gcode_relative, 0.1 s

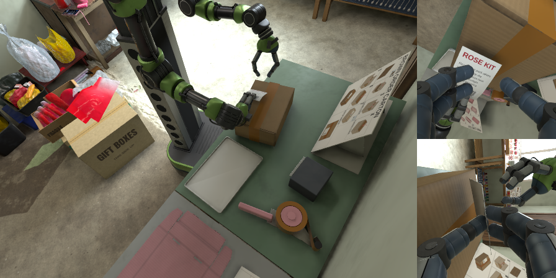R 394 -112 172, 8 96 -26, 5 25 97, 0, tips 0 -6 145, 12 7 146, -12 8 146. L 407 27 186, 5 -65 -76, 94 28 -18, 30, tips 0 24 145, 12 -23 147, -12 -23 147. Base. Camera 624 -788 1007, -33 44 -84, 91 37 -16

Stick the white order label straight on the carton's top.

T1 G91 G1 X0.4 Y-1.6 Z-3.3 A-1.8 B0.0 C-0.3 S0.1
T2 G91 G1 X0.0 Y0.0 Z0.0 A0.0 B0.0 C0.0 S30.1
